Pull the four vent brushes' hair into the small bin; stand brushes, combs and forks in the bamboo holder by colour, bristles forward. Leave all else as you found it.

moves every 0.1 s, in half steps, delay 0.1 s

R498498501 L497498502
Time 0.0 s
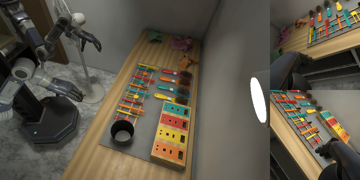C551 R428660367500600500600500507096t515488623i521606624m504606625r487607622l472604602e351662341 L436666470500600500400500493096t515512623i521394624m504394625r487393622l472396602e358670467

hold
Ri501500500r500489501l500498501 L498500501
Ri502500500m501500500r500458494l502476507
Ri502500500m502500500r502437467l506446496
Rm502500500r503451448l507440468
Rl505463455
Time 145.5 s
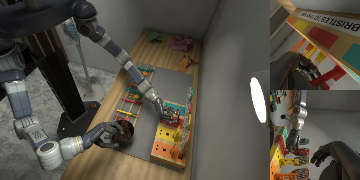C551 R494650309588547490529465589035t515522624i523571625m506571625r490541566l479539560e388667328 L567678350595500470528470591011t515466625i522440626m505440625r490460566l478461560e491670458

hold
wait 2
L497500502
hold
hold
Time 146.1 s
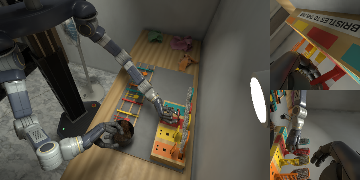C551 R494650309588547490529465589035t515522624i523571625m506571625r490541566l479539560e388667328 L567678350595500470528470591011t515466625i522440626m505440625r490460566l478461560e491670458

hold
L497498499497500499500
L492498495493498500500
L490502495491496501500
L491504496491496501500
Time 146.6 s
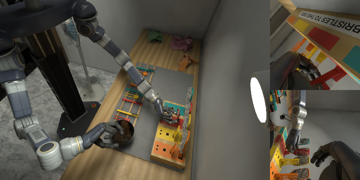C551 R494650309588547490529465589035t515522624i523571625m506571625r490541566l479539560e388667328 L567678349596499471527473592011t515466625i522440626m505440625r490460566l478461560e487673455

L491506496
L491506496
L492504498
L490504499
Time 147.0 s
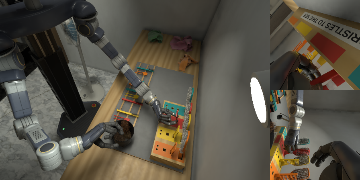C551 R494650309588547490529465589035t515522624i523571625m506571625r490541566l479539560e388667328 L565680348596498473526476594011t515466625i522440626m505440625r490460566l478461560e484675453

L494504502498500504500
L500502504490498511500
L506500506486498516500
L507500507486498516500
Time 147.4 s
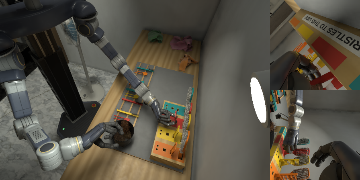C551 R494650309588547490529465589035t515522624i523571625m506571625r490541566l479539560e388667328 L564681348596502473527482595011t514466625i522440626m505440625r490460566l478461560e483676453

L508500509488498515500
L507502507490498514500
L506502506491500513500
L504504507490500511500
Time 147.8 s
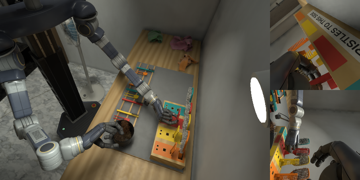C551 R494650309588547490529465589035t515522624i523571625m506571625r490541566l479539560e388667328 L566682350596511474527494596011t514466625i522440626m505439626r490460566l478461560e485674455

L507504507490500511500
L504506507492500510500
L503506505
L499510503
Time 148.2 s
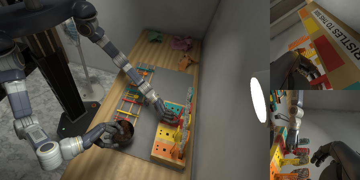C551 R494650309588547490529465589035t515522624i523571625m506571625r490541566l479539560e388667328 L568684351595517473527502596011t514466625i522440626m505440626r490460566l478461560e486674456

L498510501
L497510502
L498508501
L498508501
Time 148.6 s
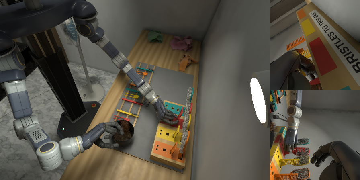C551 R494650309588547490529465589035t515522624i523571625m506571625r490541566l479539560e388667328 L568686351595517473527502596011t514466625i522440626m505439626r490460566l478461560e485674455

L498510501
L498510501
L498506501
hold
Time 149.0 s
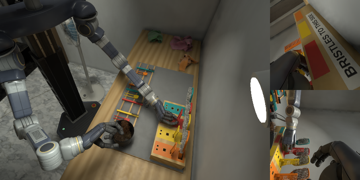C551 R494650309588547490529465589035t515522624i523571625m506571625r490541566l479539560e388667328 L568689351595517473527502596011t514466625i522440626m505439626r490460566l478461560e485675455

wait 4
L499496503
hold
hold
hold
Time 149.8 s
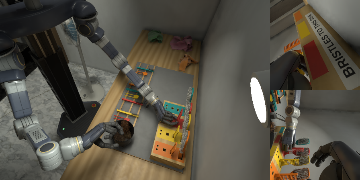C551 R494650309588547490529465589035t515522624i523571625m506571625r490541566l479539560e388667328 L568689351595517473527502596011t514466625i522440626m505439626r490460566l478461560e485675455

L498500501t499498500i499500500m499501500
L497502502t500499500i499500500m500501500
L489498505t500501500i500499500m500499500
L479490508t500501500i501498500m500498500
L465484520502500506500t500503500i500497500m500496500
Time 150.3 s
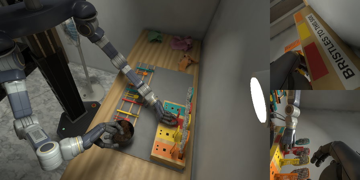C551 R494650309588547490529465589035t515522624i523571625m506571625r490541566l479539560e388667328 L566688352595517473527502596015t514468625i522438626m504438626r490460566l478461560e483676456

L452476533504500514500t500506500i500495500m500495500
L448470552507502526500t501504499i501497499m501498499
L443468567511502540500i502499500
L443472574513502546500t501500499m501501500e530458576
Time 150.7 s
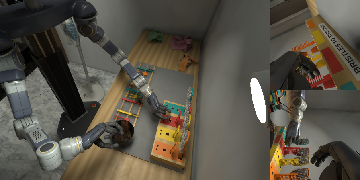C551 R493650309588547490529465589035t515522624i523571625m506571625r490541566l479539560e388667328 L554683362590536474527502596023t515472625i523435625m505435625r490460566l478461560e486672471

L443474574514502548500i501500500m501500500e525458565
L443474574514502548500
L444476572514502548500
L447482569514504548500
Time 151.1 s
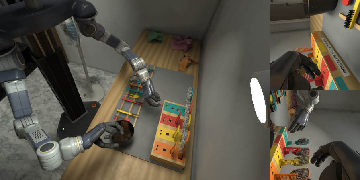C551 R494650309588547490529465589035t515522624i523571625m506571625r490541566l479539560e388667328 L541679378571567477529502596023t515472624i524435625m506435625r490460566l478461560e489664484

L450490567516504547500
L454498565516502547500
L455506564516500547500t500499500
L458512560516502547500
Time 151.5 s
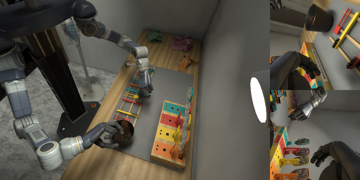C551 R494650309588547490529465589035t515522624i523571625m506571625r490541566l479539560e388667328 L529680393542589485530502595023t515472624i524435625m506435625r490460566l478461560e490659492

L458516560514502548500
L459516559514502548500e499488517
L459518559515502545500e499488517
L459520559515502545500e497492514
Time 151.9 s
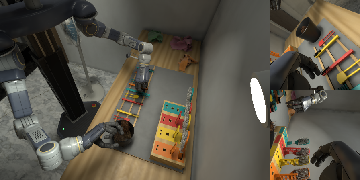C551 R494650309588547490529465589035t515522624i523571625m506571625r490541566l479539560e389667328 L519684406508600495531503595022t515471624i524435625m506435625r490460566l478461560e489657496

L460524556515502545500
L471542540512502533500
L482556521506500517500
L491538508503500508500
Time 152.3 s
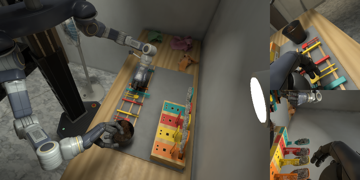C551 R494650309588547490529465589035t515522624i523571625m506571625r490541566l479539560e389667328 L511693416483599502531503595022t515471624i524435625m506435625r490460566l478461560e485659497

hold
L498500501
L498498501
L498500501
L497516499
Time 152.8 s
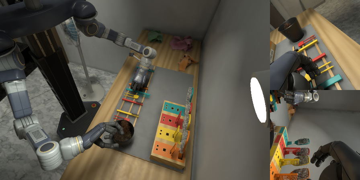C551 R494650309588547490529465589035t515522624i523571625m506571625r490541566l479539560e389667328 L511695416482598503532503595022t515471624i524435625m506435625r490460566l478461560e485660497

L497532499502498499500
L498534501
L498530501e493506497
L497526499e496504498
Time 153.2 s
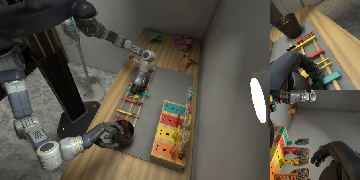C551 R494650309588547490529465589035t515522624i523571625m506571625r490541566l479539560e389667328 L511702416483598503531502595022t515471624i524435625m506435625r490460566l478461560e482662496

L497522499e496506498
L498512501e498504497
Le499500498
hold
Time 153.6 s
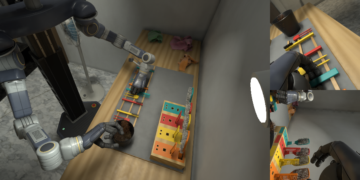C551 R494650309588547490529465589035t515522624i523571625m506571625r490541566l479539560e389667328 L511705416483598503531502595022t515471624i524435625m506435625r490460566l478461560e482663496

hold
hold
hold
Lt500492500i497506500m498506500
hold
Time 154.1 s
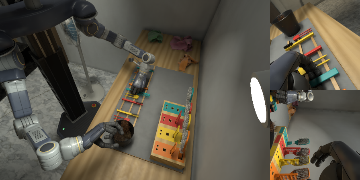C551 R494650309587547490529465589035t515522624i523571625m506571625r490541566l479539560e389667328 L511705416483598503531502595019t515470624i523436625m506436625r490460566l478461560e482663496

hold
Lt501494500i499503500m499503500
Lt501491499i500505499m499504499
Lt501488497i500506498m500506498
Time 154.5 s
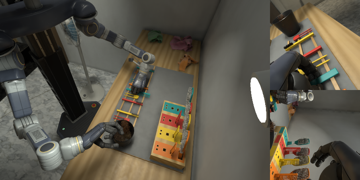C551 R494650309588547490529465589035t515522624i523571625m506571625r490541566l479539560e388667328 L511705416483598503531502595013t515466626i521439626m503439626r490460566l478461560e482663496

Lt501486496i500508498m500507498
Lt501485494i500509497m501507497
Li500510496m502508496
hold
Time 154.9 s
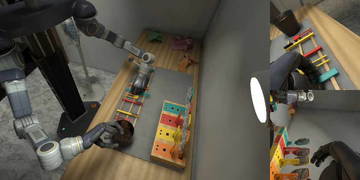C551 R494650309588547490529465589035t515522624i523571625m506571625r490541566l479539560e388667328 L511705416483598503531502595011t515466625i522440626m504440626r490460566l478461560e482663496

hold
hold
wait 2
L497500499
hold
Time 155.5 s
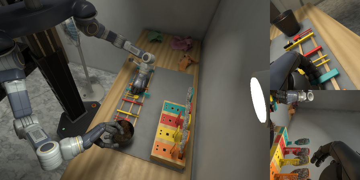C551 R494650309588547490529465589035t515522624i523571625m506571625r490541566l479539560e388667328 L511705416483598503531502595011t515467625i522441625m505441625r490460566l478461560e482663496

hold
hold
L497476499498500489500
L497454499496502479500
L507442493493504471500
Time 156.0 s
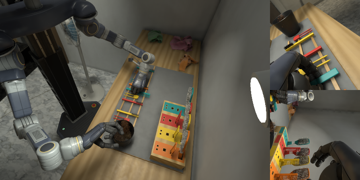C551 R494650309587547490529465589035t515522624i523571625m506571625r490541566l479539560e389667328 L511702416488599502531501595011t515467625i522441625m505441625r490460566l478461560e481662498

L519442481492504462500
L532450472492506458500e518484503
L542458466491506456500e522484498
L546462461491506453500e519490493
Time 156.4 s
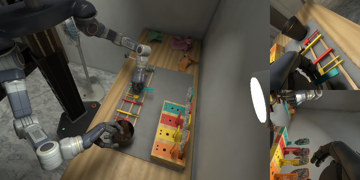C551 R494650309588547490529465589035t515522624i523571625m506571625r490541566l479539560e389667328 L518690411517598497535497594011t515467625i522441625m505441625r490460566l478461560e484659498

L546464461490506452500e515494490
L546464464490506452500
L546464464491506453500
L549466462490506454500
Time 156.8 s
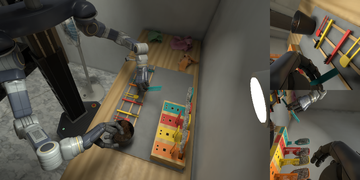C551 R494650309588547490529465589035t515522624i523571625m506571625r490541566l479539560e389667328 L530682402551585489537490593011t515467625i522441625m505441625r490460566l478461560e487658496

L551470461489506453500
L554476458490506452500
L556482455490506452500
L561490451491508453500
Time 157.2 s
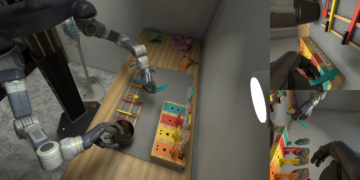C551 R494650309587547490529465589035t515522624i523571625m506571625r490541566l479539560e388667328 L544675392577561481536483592011t515467625i522441625m505441625r490460566l478461560e488660492

L565498449491506453500
L568502447490506452500
L570504446490506452500
L573508447490506454500
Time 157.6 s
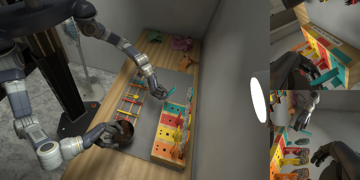C551 R494650309587547490529465589035t515522624i523571625m506571625r490541566l479539560e388667328 L560673380592528474533476591011t515467625i522441625m505441625r490460566l478461560e490664483

L568514450490506459500
L549526469493504471500
L527534487496502483500
L511522498
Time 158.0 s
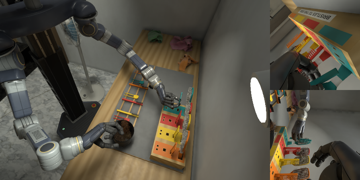C551 R494650309587547490529465589035t515522624i523571625m506571625r490541566l479539560e388667328 L573676370595502469530473592011t515467625i522441625m505441625r490460566l478461560e492665476

L501506502
hold
hold
L498500501
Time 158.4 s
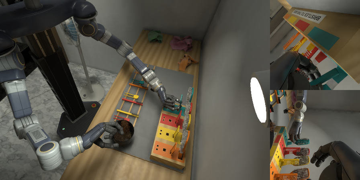C551 R494650309588547490529465589035t515522624i523571625m506571625r490541566l479539560e388667328 L574678370595500469530473592011t515467625i522441625m505441625r490460566l478461560e493665475

L496502498499500498500
L492502495
L490504495499500498500
L490504495499500498500
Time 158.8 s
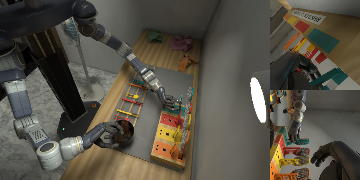C551 R494650309588547490529465589035t515522624i523571625m506571625r490541566l479539560e388667328 L573679369595499469529473592011t515467625i522441625m505441625r490460566l478461560e491667474

L491504496
L489506498
L489506498
L492504498498500501500
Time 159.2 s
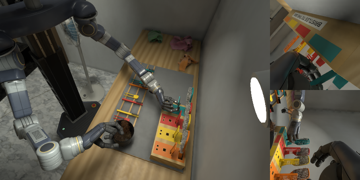C551 R494650309588547490529465589035t515522624i523571625m506571625r490541566l479539560e388667328 L571681368595498469529473592011t515467625i522441625m505441625r490460566l478461560e489669473

L497502499493498507500
L503500505488498515500
L507500507488498515500
L507502507488498515500
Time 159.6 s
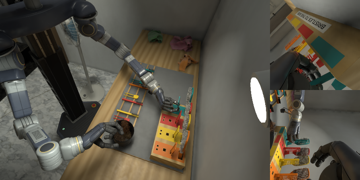C551 R494650309588547490529465589035t515522624i523571625m506571625r490541566l479539560e388667328 L572681369595504471530482594011t515467625i522441625m505441625r490460566l478461560e490668474

L506502506488498515500
L507500507490498514500
L504502507490500511500
L504504507490500511500
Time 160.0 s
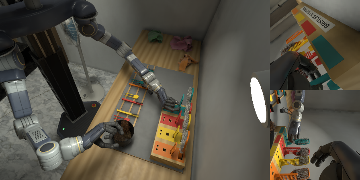C551 R494650309588547490529465589035t515522624i523571625m506571625r490541566l479539560e388667328 L573683370595511471530494595011t515467625i522441625m505441625r490460566l478461560e492665475

L506506506490500511500
L503506505494500506500
L499508503
L498508501
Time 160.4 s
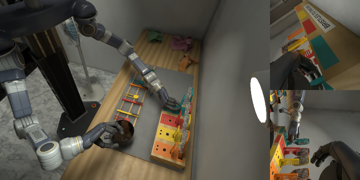C551 R494650309588547490529465589035t515522624i523571625m506571625r490541566l479539560e388667328 L574685371594515470530499595011t515467625i522441625m505441625r490460566l478461560e494663476

L497510499
L497510499
L498508501
L497508502
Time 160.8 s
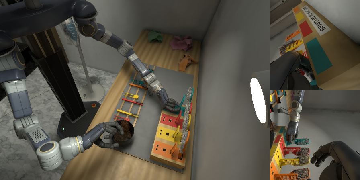C551 R494650309588547490529465589035t515522624i523571625m506571625r490541566l479539560e388667328 L574687371594515470530499595011t515467625i522441625m505441625r490460566l478461560e494664476

L497510502
L498508501
hold
hold
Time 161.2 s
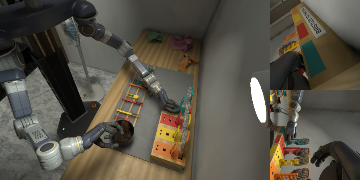C551 R494650309588547490529465589035t515522624i523571625m506571625r490541566l479539560e388667328 L574689371594515470530499595011t515467625i522441625m505441625r490460566l478461560e493664475

hold
L498500501t499498500i499500500m499500500
L497502502t500499500i499500500m499500500
L488498503t500501500i500499500m500499500
L478490510499500503500t500502500i501498500m501498500
L464480521501500509500t500503500i500497500m501496500
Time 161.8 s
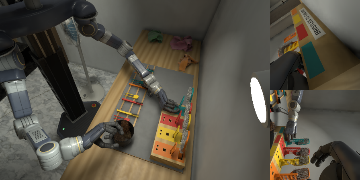C551 R494650309587547490529465589035t515522624i523571625m506571625r490541566l479539560e388667328 L573689371594515470530499595015t515469625i521439625m505439626r490460566l478461560e492665477

L451474531505500518500t500505500i500497500
L451468546508502531500t500503499i501498500m500497500e499474555
L453468553512504542500t500501499i502498500e523440566
L456470557514504548500m501499500e535418566
